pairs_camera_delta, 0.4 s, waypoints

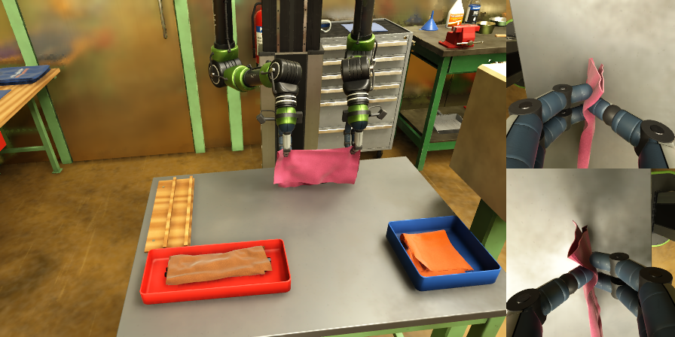R 99 -50 1140, 4 81 58, 1 -58 82, 0, tips 0 -6 142, 12 8 145, -12 8 144. L 302 -57 1135, 4 81 58, 4 58 -81, 0, tips 0 5 141, 12 -7 144, -12 -6 144. Base. Camera 1560, -4 -84 -54

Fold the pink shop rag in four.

R: position x=-5 y=+18 z=+0 rotation rx=+2.3 ry=+0.9 rz=+0.4 thumb thumb_x=+0 thumb_y=+15 thumb_z=-8 index index_x=+0 index_y=-13 index_z=-6 middle middle_x=+0 middle_y=-13 middle_z=-6 | L: position x=-4 y=+20 z=-3 rotation rx=+2.1 ry=-0.2 rz=+0.2 thumb thumb_x=+0 thumb_y=-13 thumb_z=-7 index index_x=+0 index_y=+11 index_z=-5 middle middle_x=+0 middle_y=+12 middle_z=-6 | base forward=+0 left=+0 turn_left=+0.0
